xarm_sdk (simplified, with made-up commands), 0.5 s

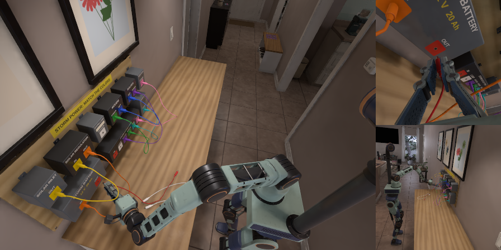R 733 167 166, 85 -50 -18, 0 -33 94, 10. Base. Camera 342 470 992, 12 -69 -71, -97 -24 7
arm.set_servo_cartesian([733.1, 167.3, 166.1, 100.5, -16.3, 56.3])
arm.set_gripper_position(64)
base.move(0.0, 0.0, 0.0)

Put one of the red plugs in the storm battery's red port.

arm.set_servo_cartesian([755.2, 166.3, 164.7, 100.5, -16.3, 56.8])
arm.set_gripper_position(0)
base.move(0.0, -0.1, 0.0)
